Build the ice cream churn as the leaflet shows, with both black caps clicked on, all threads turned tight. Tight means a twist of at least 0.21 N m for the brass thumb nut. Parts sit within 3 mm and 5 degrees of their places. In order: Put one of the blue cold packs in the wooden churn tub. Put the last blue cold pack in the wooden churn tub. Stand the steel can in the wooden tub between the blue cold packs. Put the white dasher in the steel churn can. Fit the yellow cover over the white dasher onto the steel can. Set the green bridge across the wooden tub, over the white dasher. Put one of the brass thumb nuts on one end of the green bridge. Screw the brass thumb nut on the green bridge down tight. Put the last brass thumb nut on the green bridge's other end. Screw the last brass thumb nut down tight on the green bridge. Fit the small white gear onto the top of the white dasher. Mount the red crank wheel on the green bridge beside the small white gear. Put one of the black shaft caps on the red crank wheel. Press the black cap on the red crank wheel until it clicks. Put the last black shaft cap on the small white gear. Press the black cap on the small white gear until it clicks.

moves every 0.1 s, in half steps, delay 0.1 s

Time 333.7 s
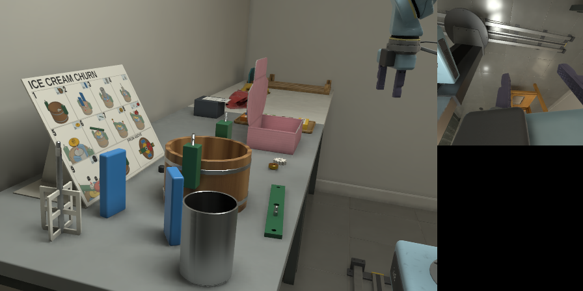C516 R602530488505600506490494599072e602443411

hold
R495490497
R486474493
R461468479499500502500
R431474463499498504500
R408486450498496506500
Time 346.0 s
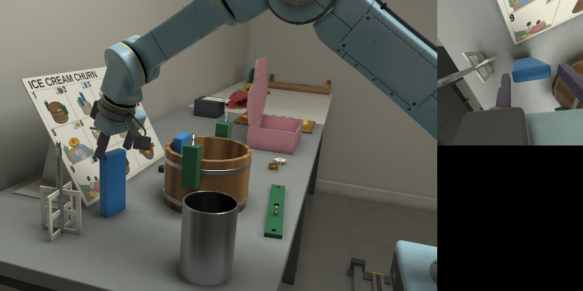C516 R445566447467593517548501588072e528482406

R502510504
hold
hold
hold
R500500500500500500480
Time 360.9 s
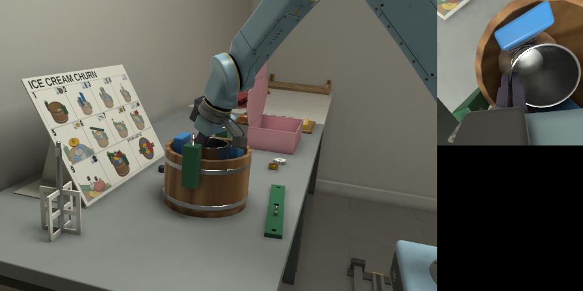C516 R491568471468593519553501585003e552465422

hold
R502500501498500499519
hold
hold
hold
hold
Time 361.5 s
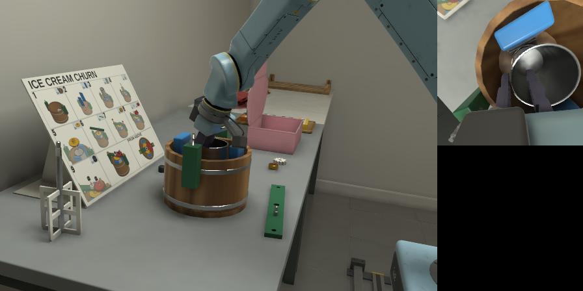C516 R491568471468593519553501585025e552465423

hold
R500490500
R498472499
R486450488500494500500
R465436474502484501500
R438440456502470501500
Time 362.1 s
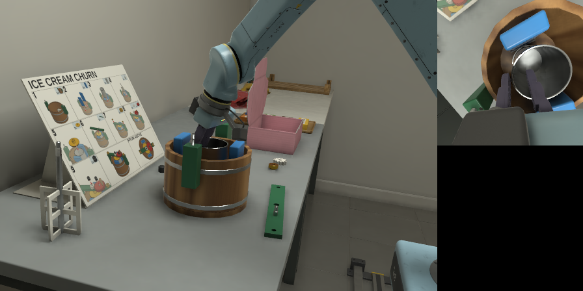C516 R490564471468593518552501585025e553463420

R413458439500452500500e483508489
R398472429500442500500
R396478425500440500500
R399478427500438500500
R399480427500438500500
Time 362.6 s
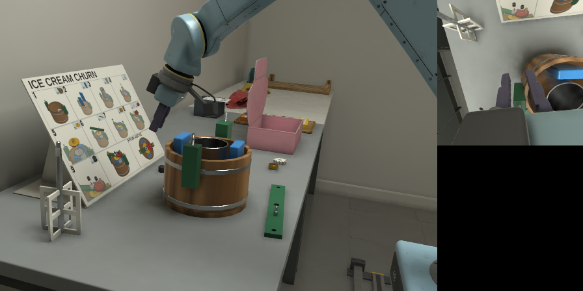C516 R467551453463593503509500600025e549465417

R401480429499440502500
R407482430499444502500
R413486436499448502500
R418498440500458500500
R433512453500470500500
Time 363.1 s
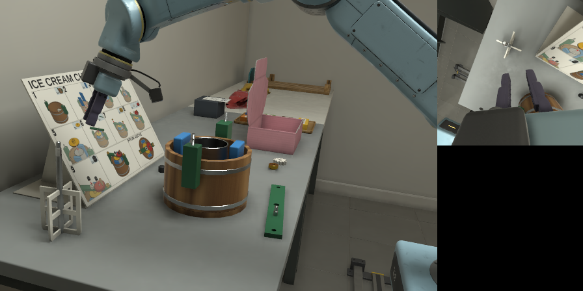C516 R443546436466593485459500591025e534481420

R460526470499484502500
R485526490
R496514499
R500504500500500500500
hold
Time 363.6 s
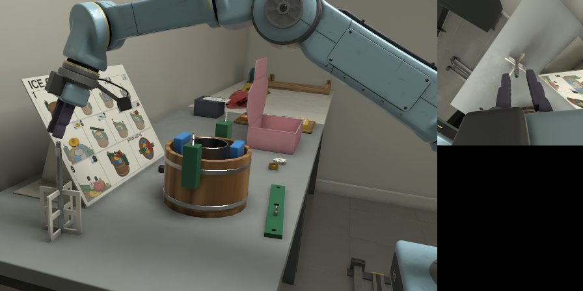C516 R431550427469593478443500582025e525493418

hold
hold
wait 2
R500516500
R500534500
R499546502
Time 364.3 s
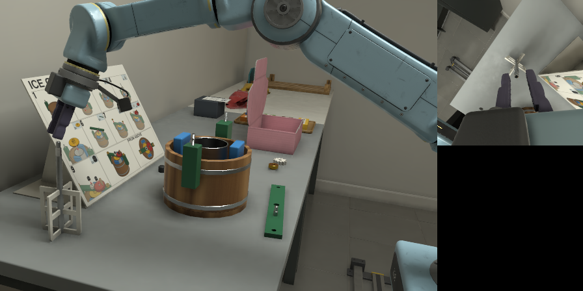C516 R431551427469593478442500582025e525493419

R499550502
R500550500
R500544500
R499528502
R498514503
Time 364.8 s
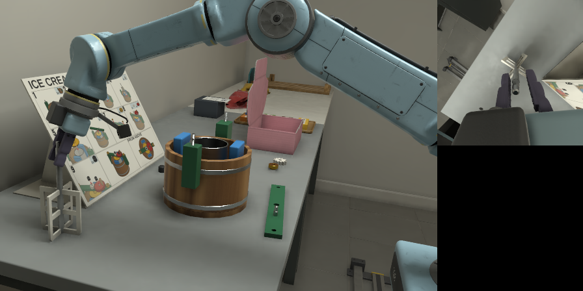C516 R431564427469593478442500582025e523497420

hold
hold
hold
R500500500500500500482
hold
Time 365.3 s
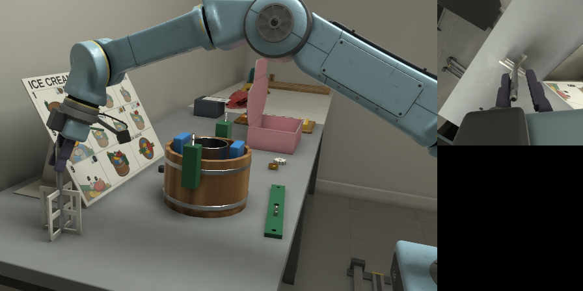C516 R431566428469593478442500582025e523498421

hold
hold
hold
hold
R500488500
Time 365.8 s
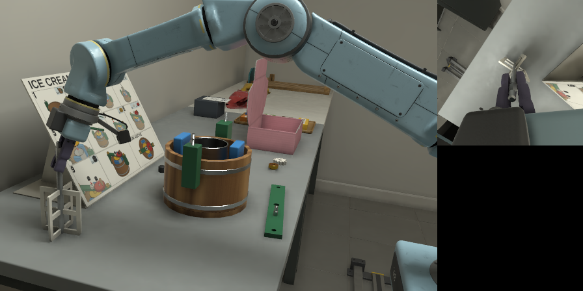C516 R431566428469593478442500582010e523498421

R500466500
R502438501500508500500
R506412506500518500500
R513392513502534501500
R525382524502550501500
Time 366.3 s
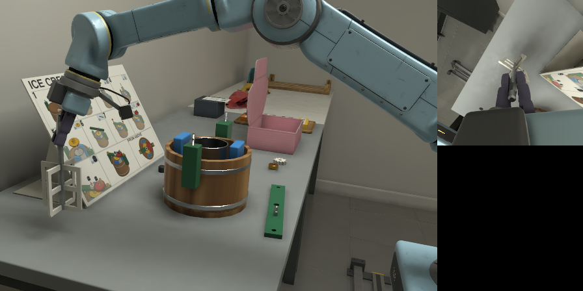C516 R431554428468593480448501585010e525492419

R541388535500560500500
R557400548500564500500
R572418561500564500500
R586438570500564500500
R594460575500564500500
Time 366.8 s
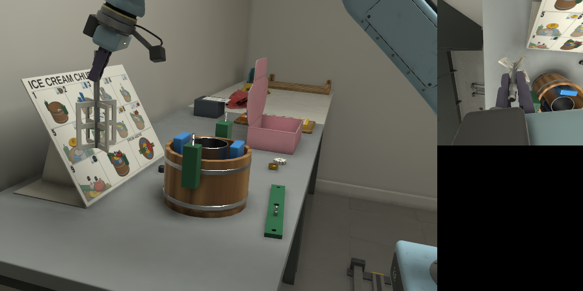C516 R446524441462593502506500600010e539471411

R601478580500564500500
R602490581501564498500
R604498582499564497500
R605502580498564499500
R605504580500564500500
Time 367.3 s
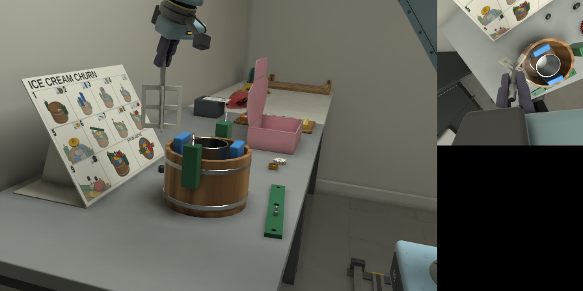C516 R471520461469593521558501581010e554458407

R598508573501554498500
R586518565501540498500
R563530550501524498500
R532536524501510498500
R512530508
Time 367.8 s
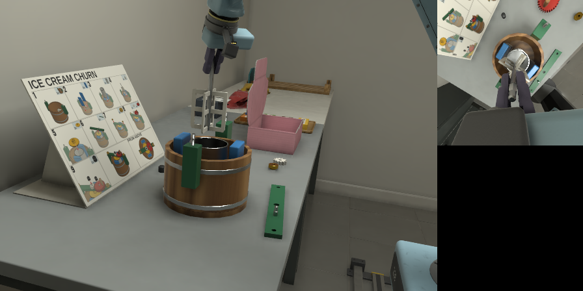C516 R495524480481593533588501548010e560455407

hold
hold
hold
hold
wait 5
R500508500
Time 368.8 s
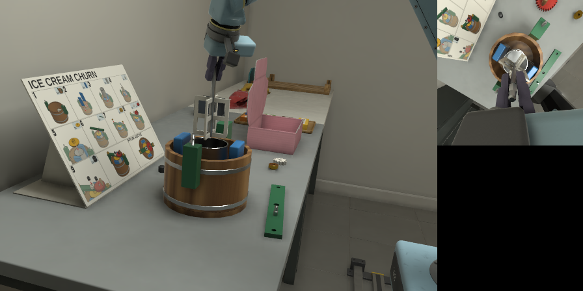C516 R496527480482593533588500548010e560455408

R499520502497500501500
R499530502
R500534500
R501544498
R500554500
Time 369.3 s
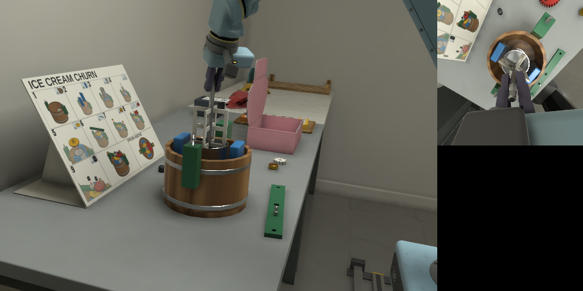C516 R496533480481593532588501548010e558456409

R502558501
R500556500
R500556500
R500556500
R501556498
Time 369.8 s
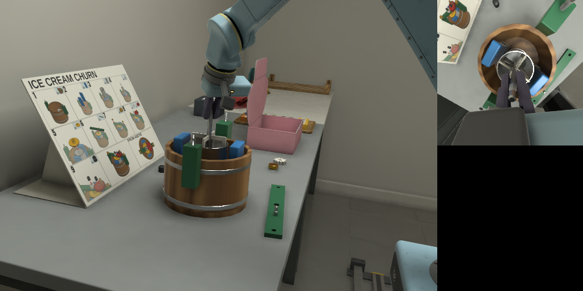C516 R496551481482593532588501548010e553461412

R501554498
R500544500
R502528501
R501514498
hold
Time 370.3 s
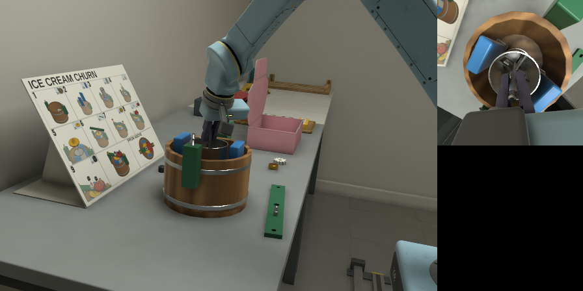C516 R496562481482593532588501548010e548465416

hold
hold
R500500500500500500533
hold
hold
hold
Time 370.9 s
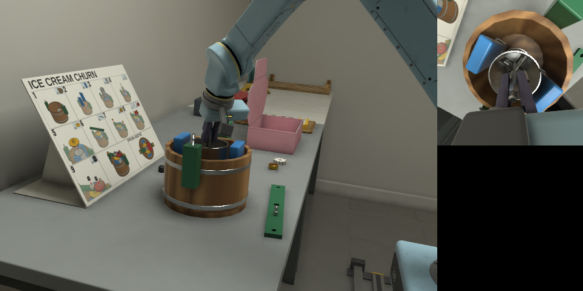C516 R496562480482593532588501548016e548465416

hold
hold
R500498500
R498482499
R496462499
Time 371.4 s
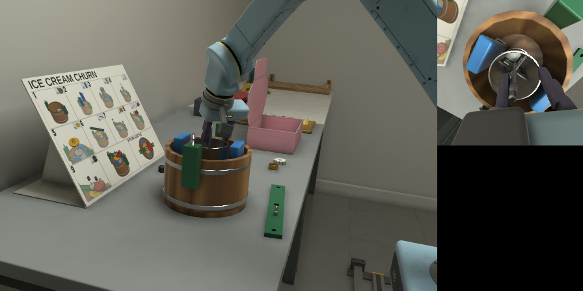C516 R496562480482593532588501548043e548465416

R494438506500504500500
R489422517500512500500
R471422536500530500500e476512482
R455434556500548500500
R447450561501550498500
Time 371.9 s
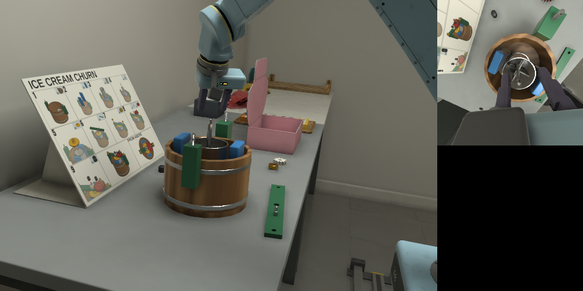C516 R491544486487593534594501533043e548463412

R454462558501546498500
R458468551500542500500
R462476546500536500500
R469480539502530501500
R472482534502526501500
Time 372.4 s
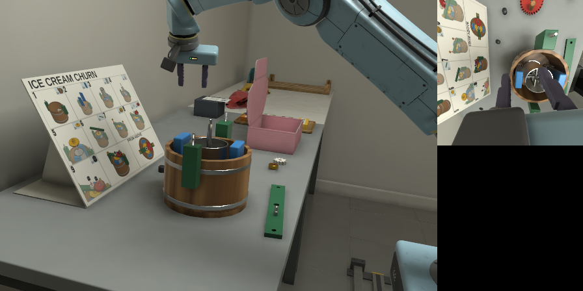C516 R479534500502593537600500494043e533481420

R475484529500522500500
R480486525500518500500
R485490519500514500500
hold
hold
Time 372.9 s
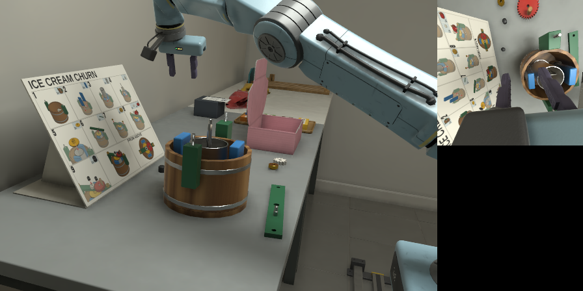C516 R474530506509593536597500476043e529499435

hold
hold
B500498500
B500492500
B500483500
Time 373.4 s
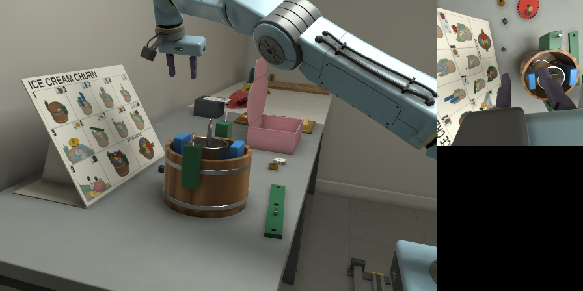C516 R474530507509593536597500476043e529500436

B500473500
B500464500
B500456500
B500449500
B500443500
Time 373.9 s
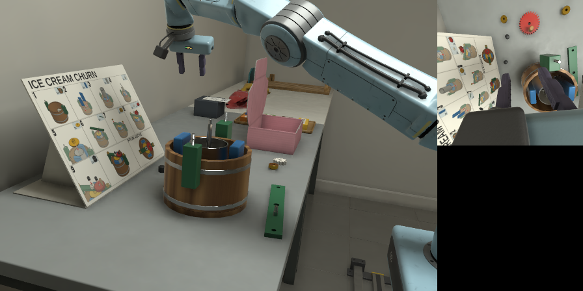C516 R479530524509593536597500476043e534500451

B500439500
B500436500
B500435500
B500434501
B500435501
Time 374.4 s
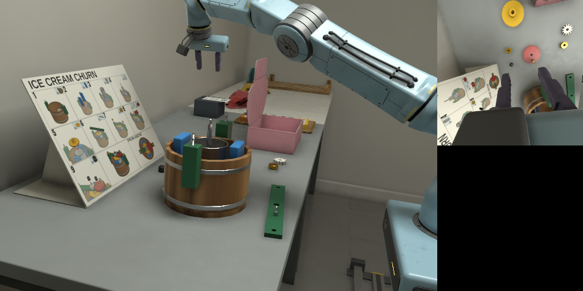C516 R489530558509593536597500476043e544500483

B500438500
B500443500
B500448500
B500454500
B500461500
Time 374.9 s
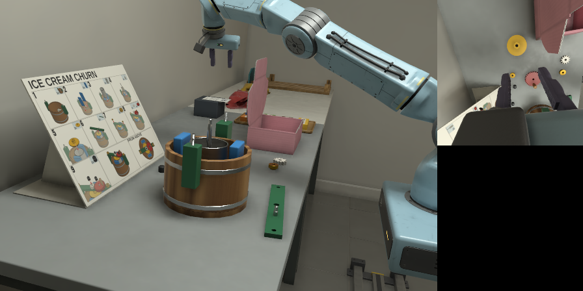C516 R498530588509593536597500476043e553500515

B500470500
B500479500
B500489500
hold
hold
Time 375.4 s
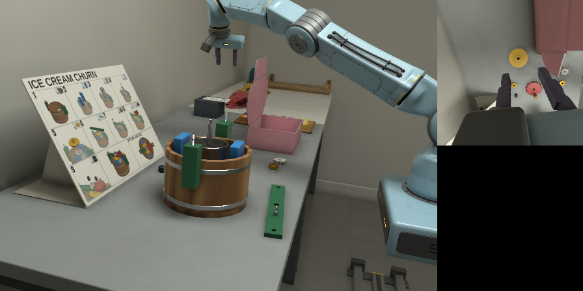C516 R502530600509593536597500476043e558500529

hold
hold
hold
hold
R500520500
R500544500
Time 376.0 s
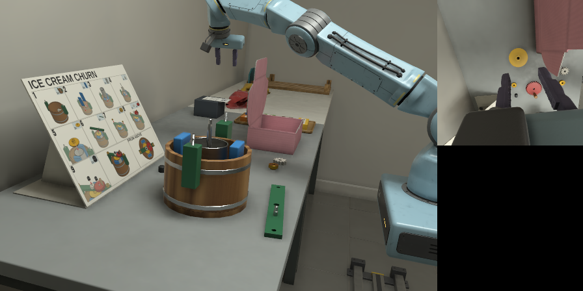C516 R502530600509593536597500476043e557500529

R500570500500502500500
R500586500500504500500
R500596500500506500500
R500600500500506500500
R502602501
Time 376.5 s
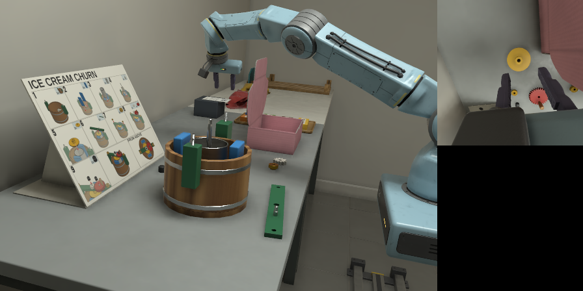C516 R502552600510593535596500473043e554500523

R502600501500502500500
R501600498
R500596500
R500582500
R502564501
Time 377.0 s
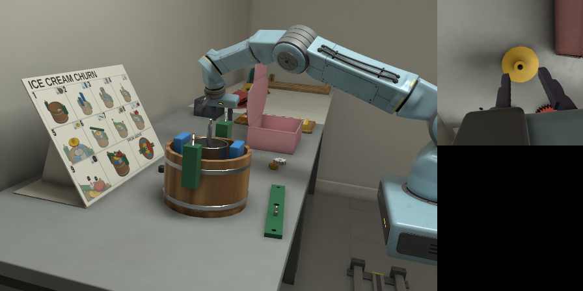C516 R502579600510593535596500472043e549510523

R501548498
R500536500
R500520500
hold
hold
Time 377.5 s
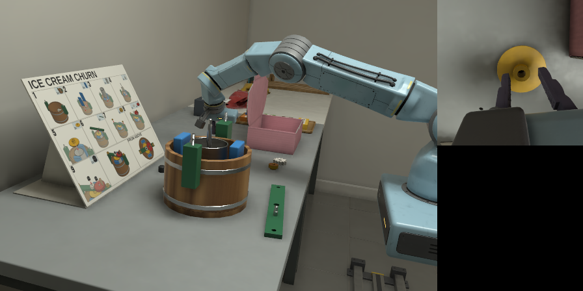C516 R502590600510593535596500472043e548516524

hold
hold
R500500500
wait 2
R500508500
R500518500
R501524498
R501522498
R503516499
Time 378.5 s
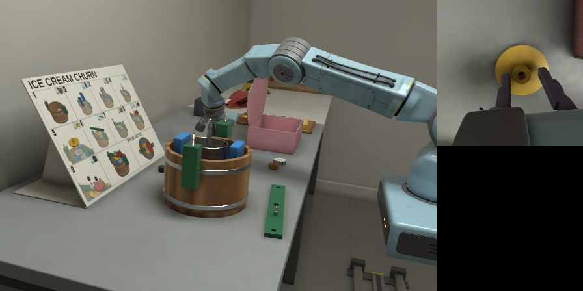C516 R502593600510593535596500472043e547518524

R503510499
R503504499
hold
hold
R500498500500500500478
hold
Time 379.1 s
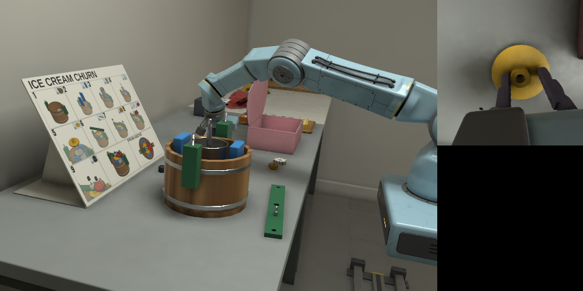C516 R503595600510593535596500472043e547519524

hold
hold
hold
hold
R500496500
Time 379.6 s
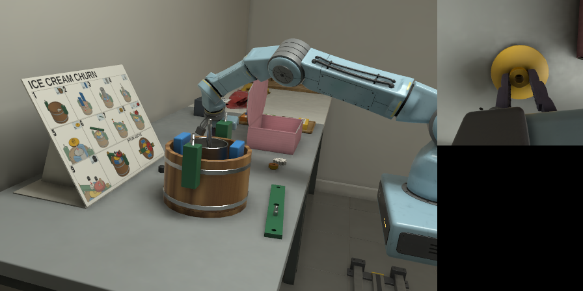C516 R503595600510593535596500472028e547519524

R500478500500500500490
R500452500
R500420500
R500398500
R500382500
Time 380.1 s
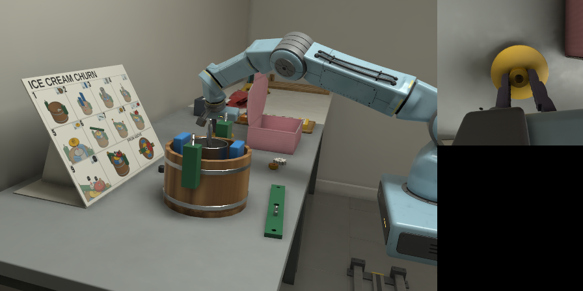C516 R503585600510593535596500472027e549513523

R500374500
R501372498
R501372491
R496392459500490500500
R494412423500480500500
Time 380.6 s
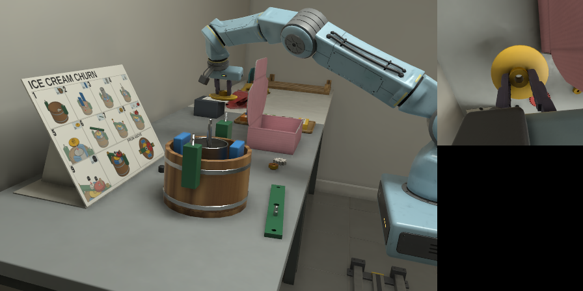C516 R503554599510593535596500472027e554499522

R491442395501470498500
R492468383501464498500
R492486376500460500500
R491494373500458500500
R490498372498456499500e540444419
